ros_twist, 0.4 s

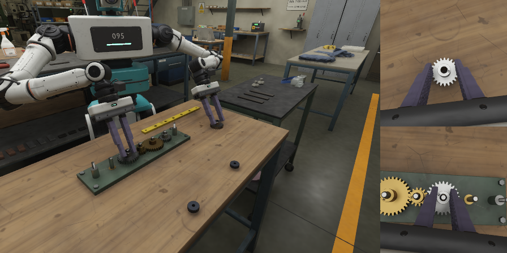R 534 -99 50, 44 12 -89, 25 -97 0, 23. L 458 314 32, 56 10 -82, 18 -98 0, 44. Base. Camera 1112 -204 443, -76 44 -48, 49 87 2

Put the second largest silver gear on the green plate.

right_twist: {linear: {x: 0.000, y: 0.000, z: -0.010}, angular: {x: 0.00, y: 0.00, z: 0.00}}
right_gripper: {position: 0.000}
left_twist: {linear: {x: 0.000, y: 0.000, z: 0.000}, angular: {x: 0.00, y: 0.00, z: 0.00}}
left_gripper: {position: 0.044}
cmd_vel: {linear: {x: 0.000, y: 0.000}, angular: {z: 0.000}}
